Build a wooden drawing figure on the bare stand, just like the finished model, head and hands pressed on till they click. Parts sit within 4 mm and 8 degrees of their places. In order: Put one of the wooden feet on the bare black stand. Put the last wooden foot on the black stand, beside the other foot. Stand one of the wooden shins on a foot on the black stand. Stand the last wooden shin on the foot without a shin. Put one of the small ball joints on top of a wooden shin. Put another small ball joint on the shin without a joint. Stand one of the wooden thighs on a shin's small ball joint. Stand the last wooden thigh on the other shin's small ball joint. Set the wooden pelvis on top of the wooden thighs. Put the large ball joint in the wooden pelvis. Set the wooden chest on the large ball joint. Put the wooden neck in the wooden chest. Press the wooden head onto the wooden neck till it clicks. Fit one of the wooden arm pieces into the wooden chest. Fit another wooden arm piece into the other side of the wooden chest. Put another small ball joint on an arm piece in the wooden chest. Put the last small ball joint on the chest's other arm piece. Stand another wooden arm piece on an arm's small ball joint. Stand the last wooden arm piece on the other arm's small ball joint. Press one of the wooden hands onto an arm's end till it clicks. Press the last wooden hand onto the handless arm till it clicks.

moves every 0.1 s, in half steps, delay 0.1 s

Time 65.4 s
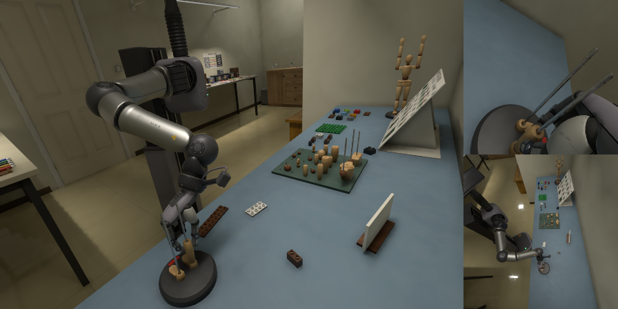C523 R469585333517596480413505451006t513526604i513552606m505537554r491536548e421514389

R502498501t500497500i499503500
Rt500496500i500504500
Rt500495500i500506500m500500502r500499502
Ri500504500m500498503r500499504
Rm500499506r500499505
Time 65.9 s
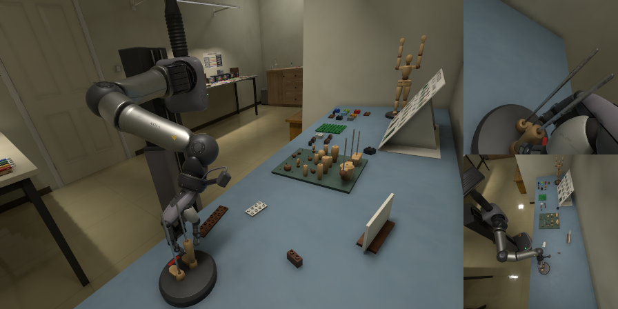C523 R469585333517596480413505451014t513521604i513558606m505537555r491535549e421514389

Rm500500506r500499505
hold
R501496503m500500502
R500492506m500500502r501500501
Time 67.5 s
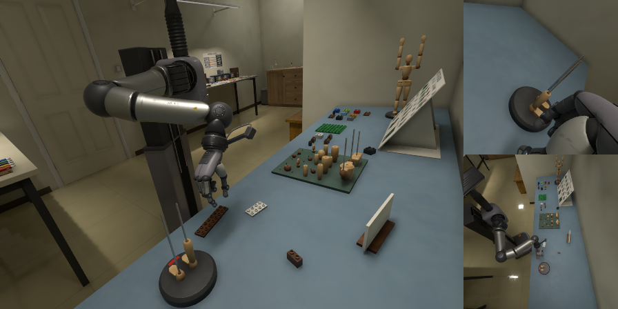C523 R491574360519598490443503418015t513520604i513559606m506536562r492534555e424512388

R611488571501456503500
R612490569500456504500
R612496569500456504500
R612502569500454504500
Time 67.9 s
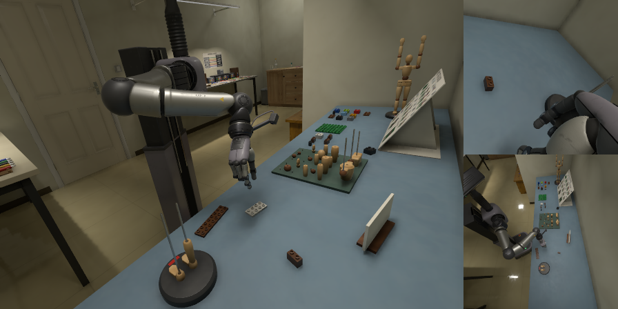C523 R511572373518598496468502405015t513520604i513559606m506536562r492534555e440512384

R611508571500452504500
R609514572500452506500
R609516572498452506500
R609518572498452506500e595504516
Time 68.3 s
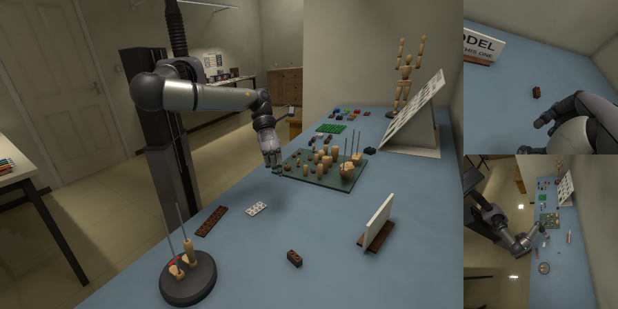C523 R531574385515599501497501400015t513520604i513559606m506536562r492534555e458511384

R609518572498452504500e593510522
R608520574498452504500
R600522572499456502500
R590524569499462502500
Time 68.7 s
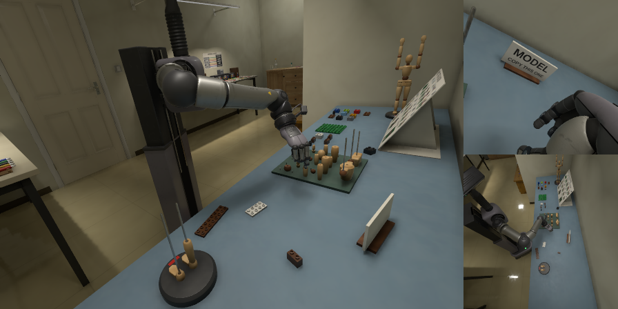C523 R551577399511599504527501404015t513520604i513559606m506536562r492534555e476512388

R574524557497470501500
R555522545497478501500
R535520530498486499500
R517516516
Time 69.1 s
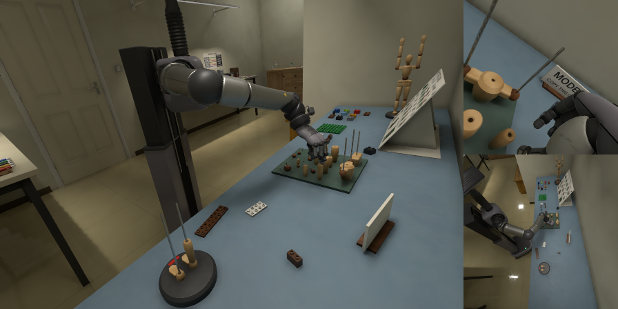C523 R564582408509600504543500410015t513520604i513559606m506536562r492534555e486514394

R506510507
hold
R499500502
hold
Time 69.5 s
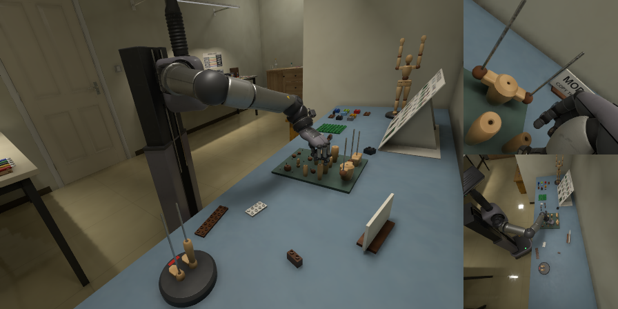C523 R565584410509599504545500411015t513520604i513559606m506536562r492534555e487515394

hold
hold
hold
R497498501
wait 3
R499500502
R499506502
R498514504
R498522504
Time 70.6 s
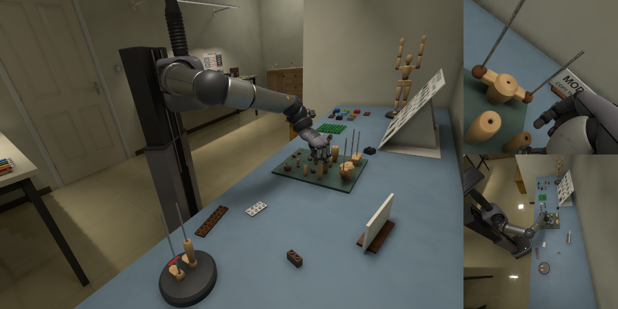C523 R565585409509599504545500411015t513520604i513559606m506536562r492534555e487515394

R499526502
R499526502
R499518502
R499510502
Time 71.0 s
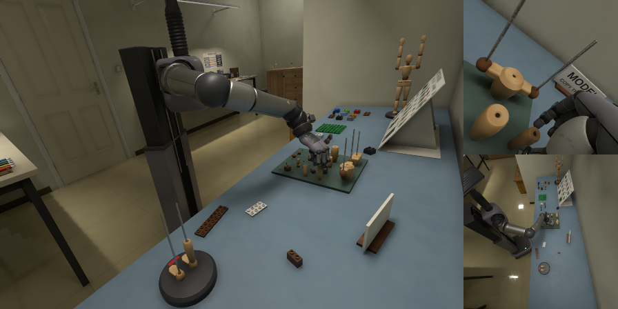C523 R565590410509599504545500411015t513520604i513559606m506536562r492534555e488517395

R499504502
hold
hold
Rt500503500i500494499
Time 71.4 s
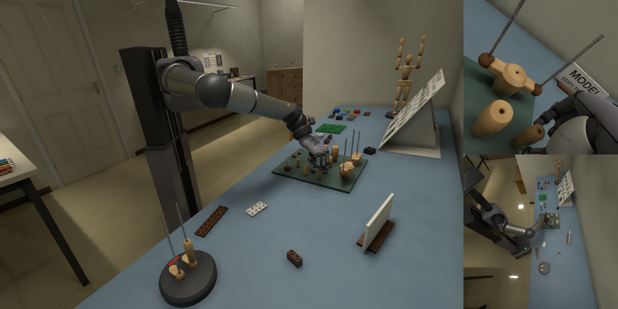C523 R565591410509599504545500411015t513520604i513559606m506536562r492534555e488517395

Rt500504500
Rt500504500i500494500
Rt500504500i501496500
Rt500503500i501496500
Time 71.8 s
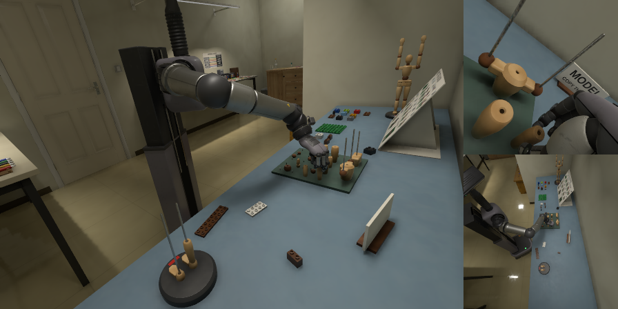C523 R565591410509599504545500411008t513524604i513553605m506536562r492534555e488517395

Rt500503500i501495500
Rt500501499i500498499
Rt500506498i500494498m500500498r500500499
Rm500500497r500500497
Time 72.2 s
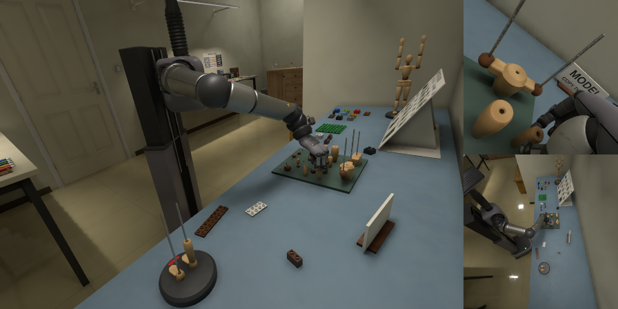C523 R565591410509599504545500411007t513524604i513551605m506537562r492534555e488517395

R501494503t501507498i501494498
R499490502t501506499m500500497
R499480502m500500497r500500498
R499472502r500500498
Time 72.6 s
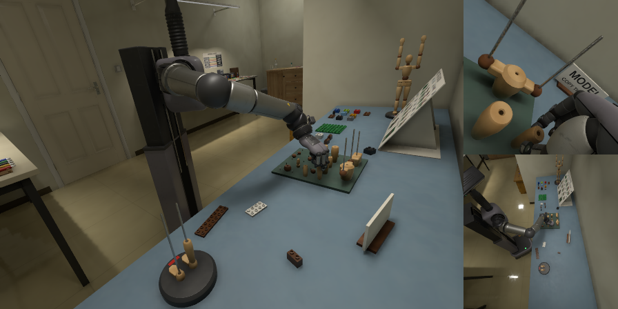C523 R565589410509599504545500411006t513525604i513551605m506537558r492534552e488516395

R499472502m500500497r500500498
R499478502
R499486502m500500498r499501498
hold
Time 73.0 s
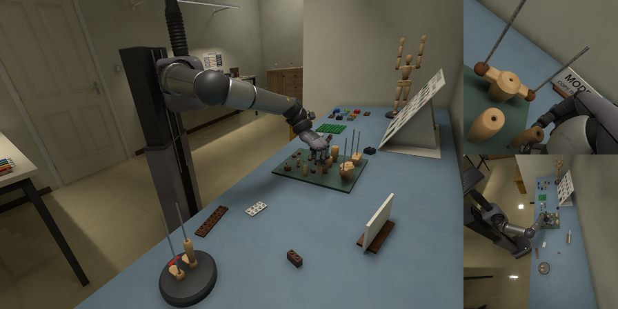C523 R565585410510599504545500411006t513525604i513551605m506537556r492534550e487515394

hold
hold
R496494498
R491488496
R479480487500498500500e471496481
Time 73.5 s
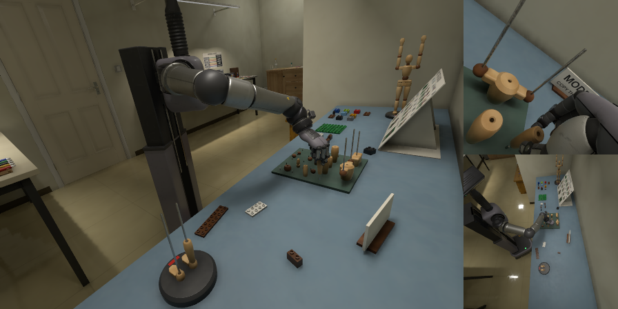C523 R564584409509599504545500411006t513525604i513551605m506537555r491535549e486514394

R465472474
R446464458500496500500
R428458444500496500500
R415458434500494500500
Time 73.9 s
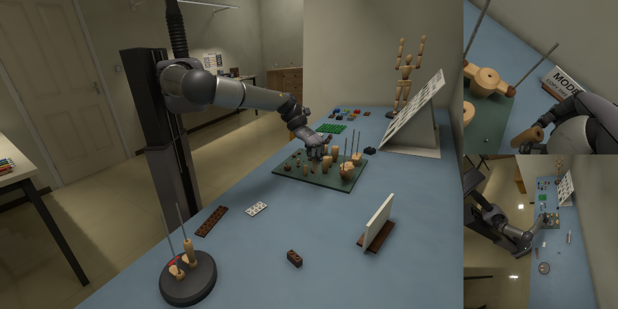C523 R554578401510599505547500412006t513525604i513551605m506537555r491535549e475512388

R407458426502494501500
R404458423501494503500
R403458422501494503500
R404458425501494503500
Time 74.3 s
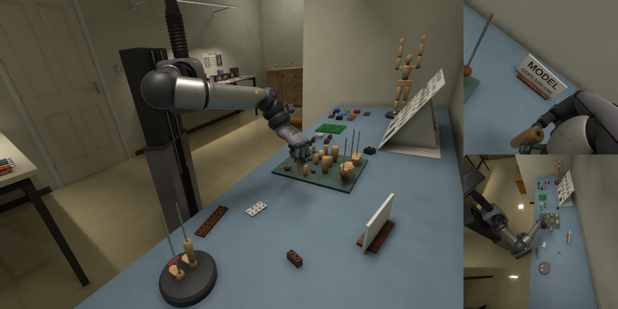C523 R537570386509599506551501414006t513525604i513551605m506537555r491535549e452511383

R403460422501494503500e372508509
R403460422501494503500e379506519
R403460422501494503500e386508528
R403460422501494503500e395510534
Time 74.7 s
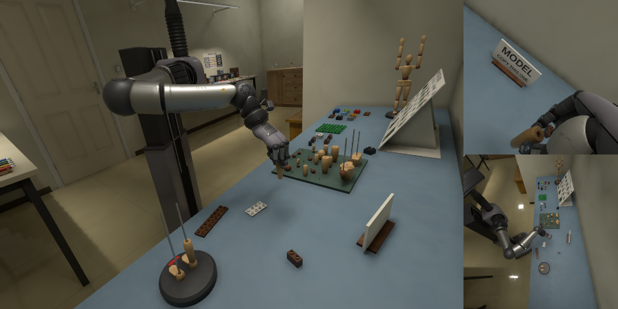C523 R519563372507599507554502416006t513525604i513551605m506537555r491535549e429513386

R404458423
R404460423501494503500
R404460423503494503500
R404460423503494503500
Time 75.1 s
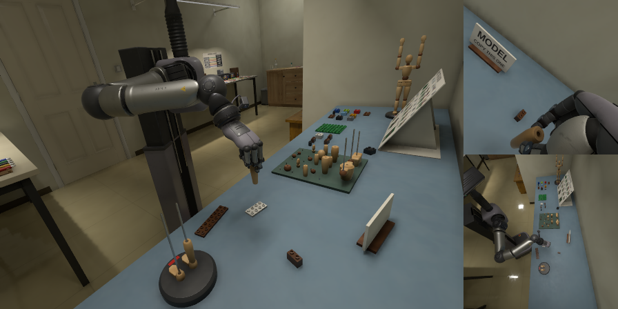C523 R504557359506599509557504418006t513525604i513551605m506537555r491535549e413515393

R404458423501494503500
R404458423501494503500
R404460423502494501500
R404460423502494501500
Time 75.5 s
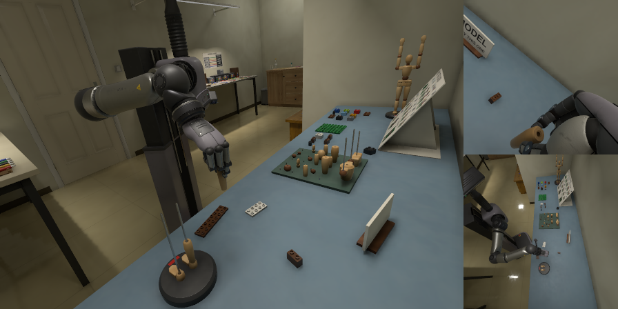C523 R484549343505599511560505420006t513525604i513551605m506537555r491535549e406516398

R406460424499494502500
R413466429499494502500
R422474437
R440484451500496500500
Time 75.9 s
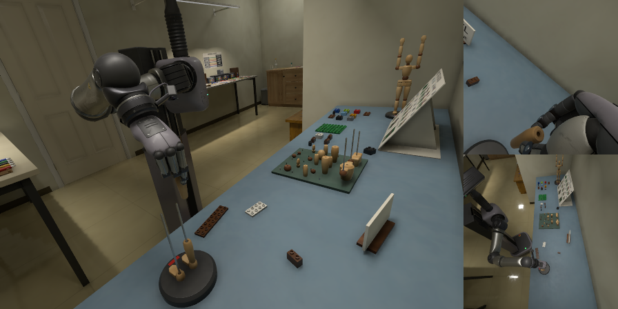C523 R470544331505599511563506422006t513525604i513551605m506537555r491535549e405516399

R456492464
R474498480499498502500
R489502491
R496502498
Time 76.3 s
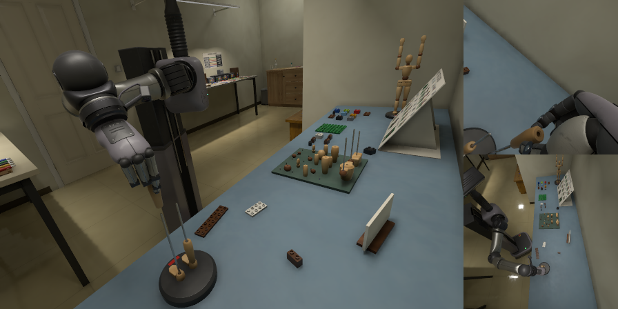C523 R463543326504599511564506423006t513525604i513551605m506537555r491535549e405516398

hold
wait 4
R504500502
R506500502
hold
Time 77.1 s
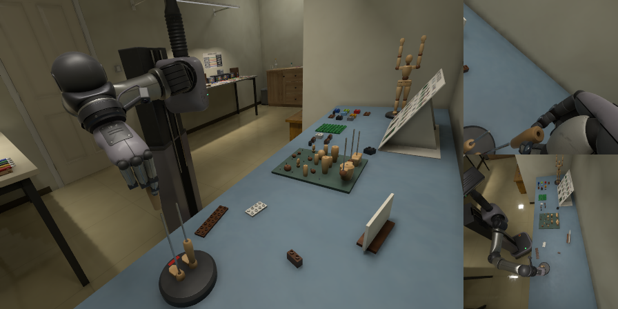C523 R463543326504599511564506423006t513525604i513551605m506537555r491535549e405516398

hold
hold
R501502503
R501506503
R501510503
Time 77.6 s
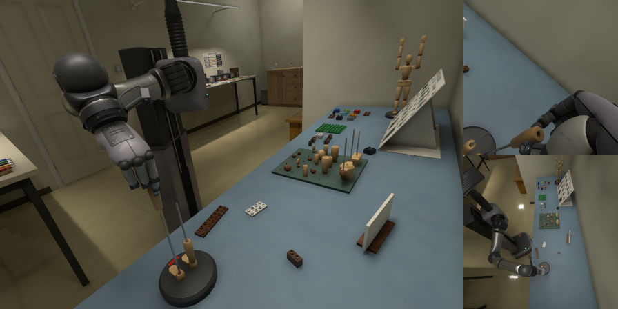C523 R464544326504599511564506423006t513525604i513551605m506537555r491535549e405516399

R503514503
R503514503
R503512503t501507498i500495499m500501499r500501499
R501508503
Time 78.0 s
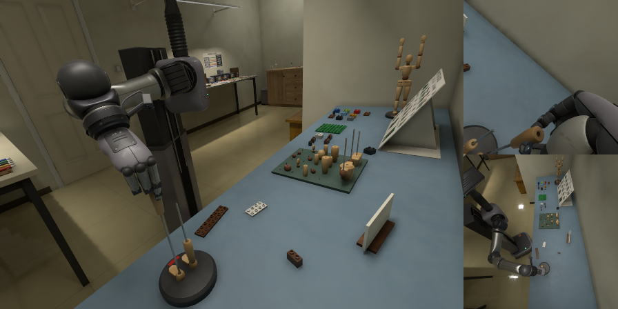C523 R464547326504599511564506423006t513525604i513551605m506537555r491535548e405517399

R501506503
hold
hold
hold
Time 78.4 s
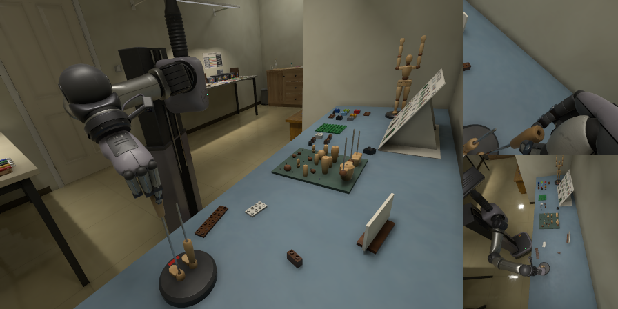C523 R464548326504599511564506423006t513526604i513552605m506538554r491536548e405517399

R502502501501500498500
R502510501
R501522503503500497500
R501536503504500495500
R499548502506500492500e501522503
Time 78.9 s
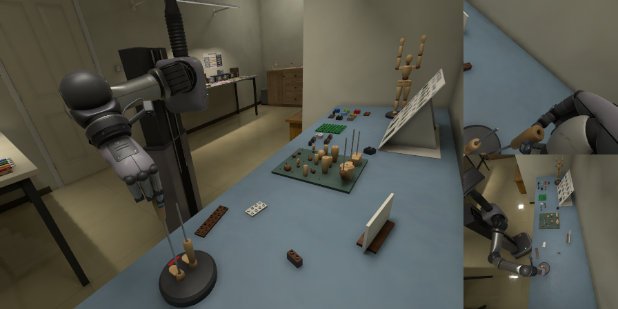C523 R464551326506599513564506423006t513526604i513552605m506538554r491536548e404518399

R500558500508500490500e503526503
R500564500509502489500e503526503
R502566501509502489500e506528500
R502570501508500490500
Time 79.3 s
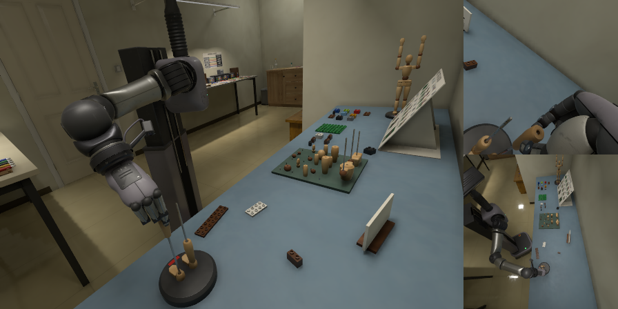C523 R463563326513598518563506423006t513526604i513552605m506538554r491536548e405523400

R501574503506500492500
R503580503504500495500
R503580503
R503570503
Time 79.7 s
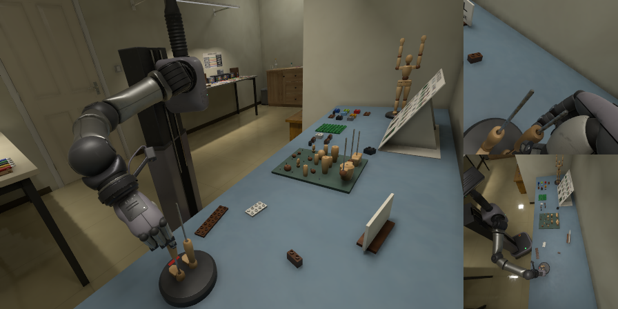C523 R464577326517596521564506423006t513526604i513552605m506538554r491536548e406527400

R503554503
R503534503t501505499i501493498
R503518503
hold
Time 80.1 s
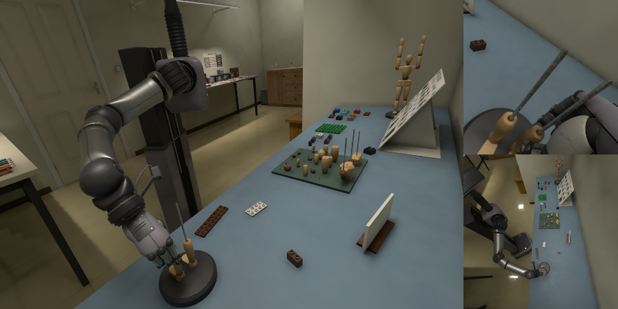C523 R464585326517596521564506423006t512526604i513552605m506538554r491536548e407529400

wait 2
Rt501503499i501497499
Rt500501500i500499500
Rt500498500i500502500
Rt500497500i500503500
Rt500496500i500504500
R502498501t500496500i499506500m500500502r500499502
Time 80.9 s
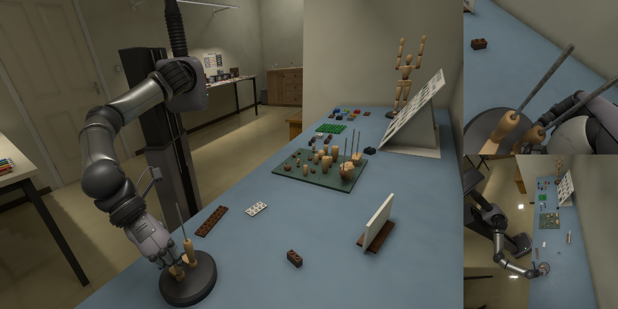C523 R464585326517596521564506423011t512523604i513555605m506538554r491536548e407529400

Rm500499504r500499504
Ri500503500m500500505r500499504
Rr500499505
Rm499501503r500499504
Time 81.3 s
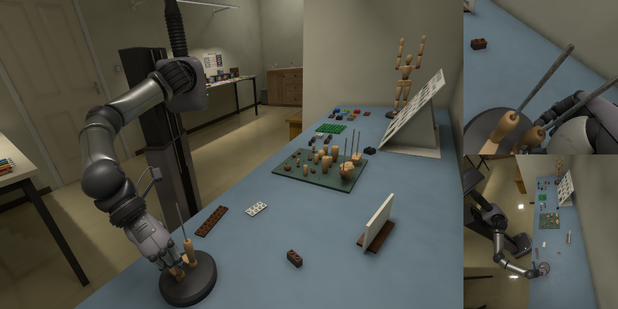C523 R464585326517596521564506423015t512520604i513560606m506537559r491535552e407529400

R500496500
R498492499
R495482496m500500501
R492468494500498500500
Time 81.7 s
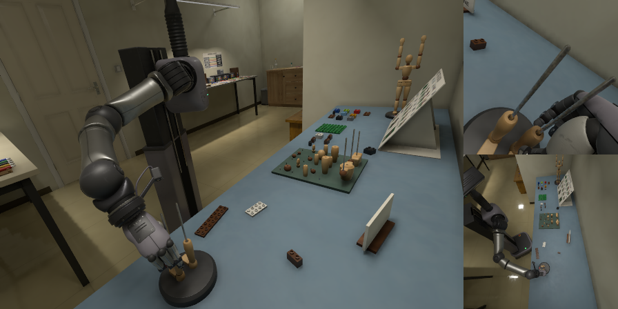C523 R463583325517596521564506423016t512520604i513560606m505538561r491534555e407529400

R489450491500496500500r500500501e502492496
R488428488500494500500m500499501e502486494
R486408487499492502500i500499500e504478491
R486392487499488502500e508470486
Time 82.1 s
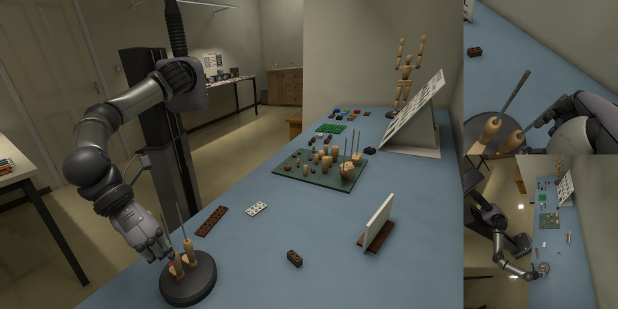C523 R460570323515597521567506426015t512520604i513559606m505537562r491534556e407526399

R492388492499486502500m500500501
R504394502497484501500
R518412519497484501500
R535434536497486501500
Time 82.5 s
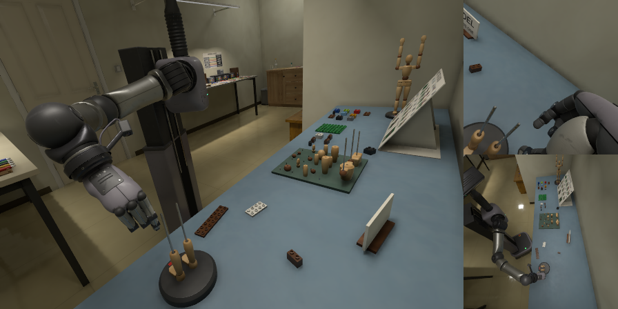C523 R461553323513597521573505432015t512520604i513559606m505537562r491534556e408520397

R552462557497488501500
R567486574497488501500
R578504587497488503500e482512516
R586514595497488503500
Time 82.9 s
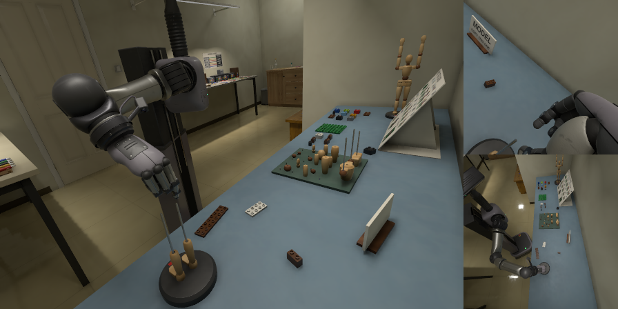C523 R471549335510597520578505437015t512520604i513559606m505537562r491534556e405520399

R590516596496488500500
R589518598496488500500
R587516597496488500500
R587516597497488501500
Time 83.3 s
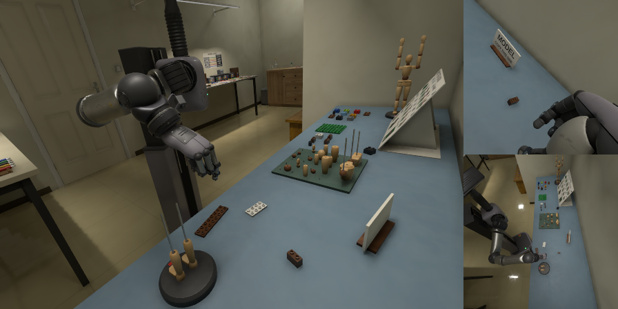C523 R489553355508598518583504444015t512520604i513559606m505537562r491534556e404521401

R588518596497488501500
R590518596497488501500
R587520597496488500500
R584520600496490500500
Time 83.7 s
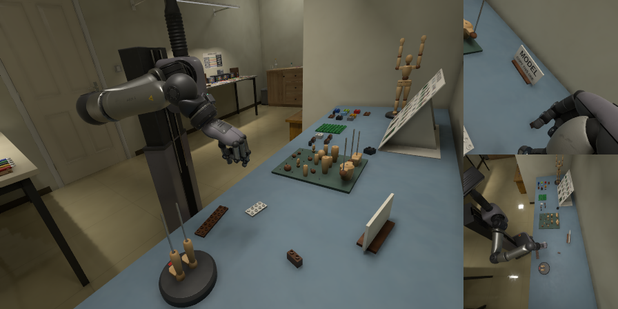C523 R502556370505599516586504449015t512520604i513559606m505537562r491534556e408518397

R579524601496492500500
R576528604496494500500
R571534604496494498500
R569538605496496498500
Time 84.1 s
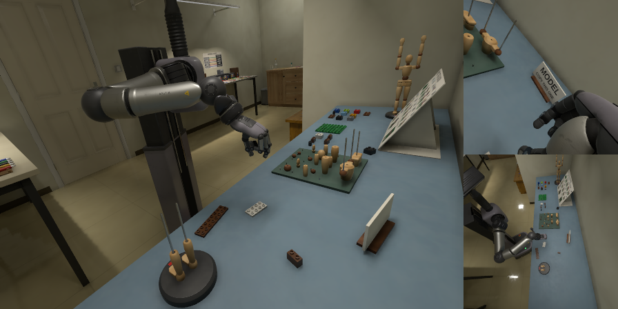C523 R518562391504599513588502453015t512520604i513559606m505537562r491534556e418516391

R567540604498496499500
R568540607497498501500
R566540606496498500500
R565540608496498500500
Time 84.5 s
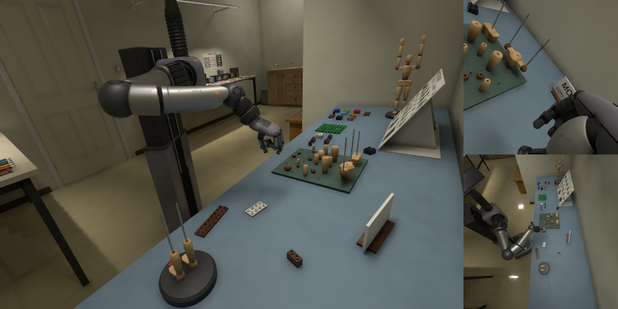C523 R528569407503599511589502455015t512520604i513559606m505537562r491534556e436512384

R565540608496498498500
R566540606496498498500
R566540606496496498500
R563540607497496501500
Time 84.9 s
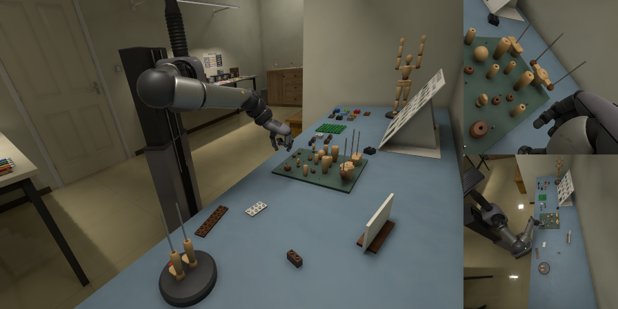C523 R541578428503600508590501456015t512520604i513559606m505537562r491534556e463510384

R563542609497498501500
R561542608497502501500e634522563
R554544603496506500500e617532567
R545546595496508500500
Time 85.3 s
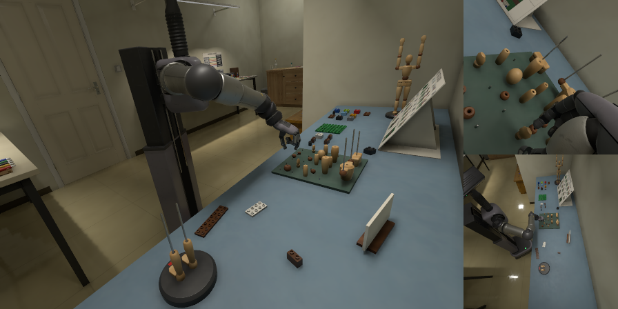C523 R552586447502600506589501455015t512520604i513559606m505537562r491534556e488513395

R534544579498510499500
R522540561498510499500
R512532540
R506522522498504499500
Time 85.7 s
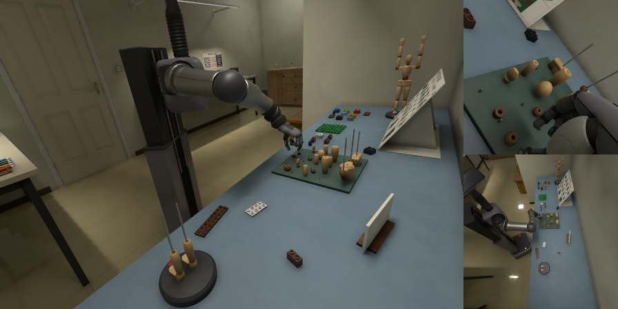C523 R556593457502600504587500450015t512520604i513559606m505537562r491534556e500518405

R502512510
hold
hold
hold
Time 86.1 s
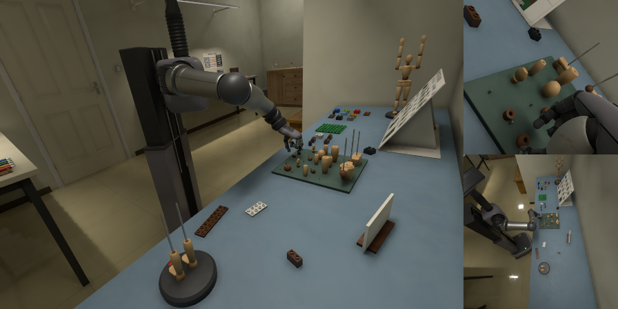C523 R556594458503600504586500450015t512520604i513559606m505537562r491534556e501519407

hold
hold
R497500501
hold
R497500503
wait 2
R499498502
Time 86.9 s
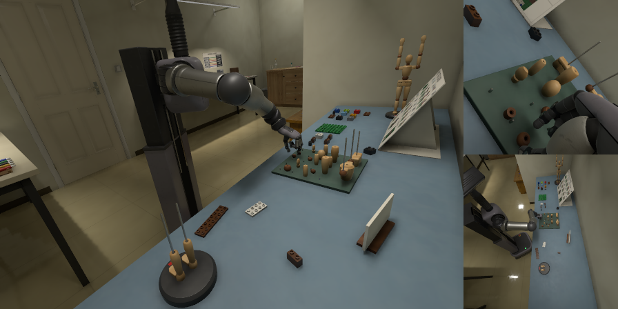C523 R556594458503600504586500450015t512520604i513559606m505537562r491534556e501519407

hold
R500500500
R500506500
R500514500
R500522500
R498522499
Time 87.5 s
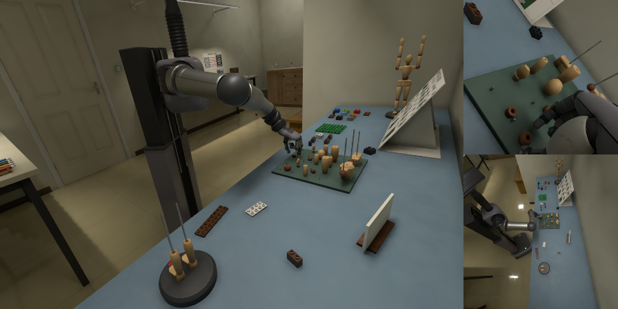C523 R556597458503600504586500450015t512520604i513559606m505537562r491534556e501520407

R498518499
R499512502
hold
R499500502
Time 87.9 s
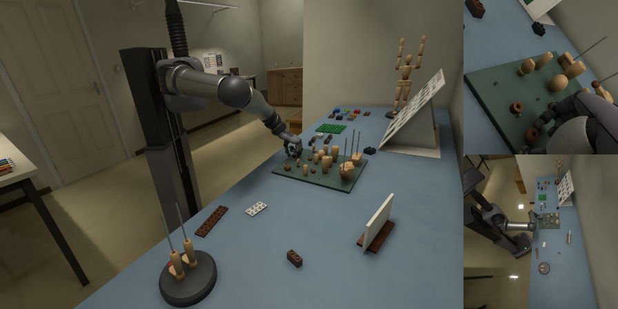C523 R556599457503600504586500450015t512520604i513559606m505537562r491534556e501521408

hold
Rt501504501i500494500
hold
Ri500494499
Rt500505500i500493500
Rt500506500i500494500
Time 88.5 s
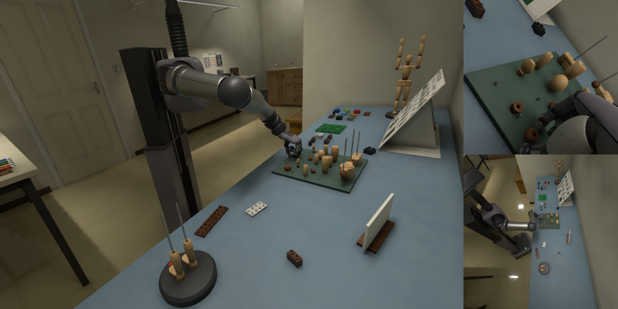C523 R556599457503600504586500450009t513523605i513553605m505537562r491534556e501521408

Rt500506499
Rt500503499
Rt500507498i501492498m500500499r500500499
Ri501492497m500500497r500500497
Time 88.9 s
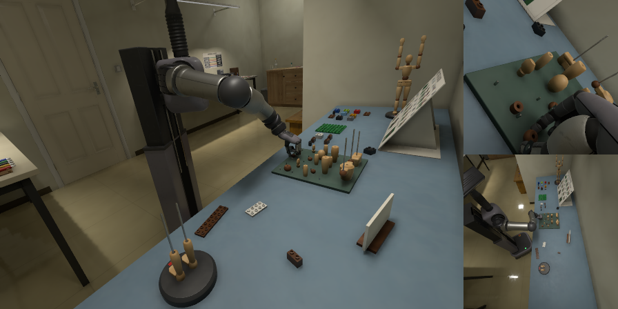C523 R556599457503600504586500450006t513525605i513551606m505537562r491534556e501521408

Rt501508498i502491497
R499496502m500500497
R499490502i501493498m500500497r500500498
R499482502
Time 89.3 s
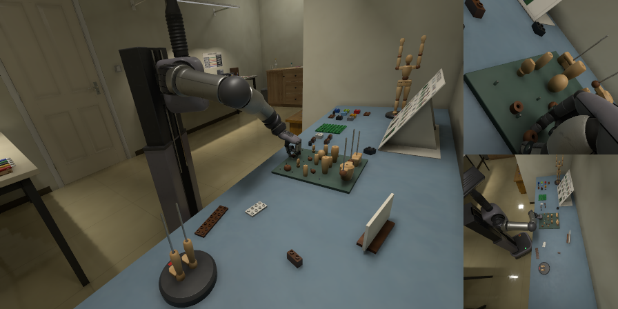C523 R556599457503600504586500450005t513525605i514550606m505537559r491534553e501521408

R499474502m500500497r500500498
R499474502
R499478502
R499486502500500500500t501508498i501492498r500501499
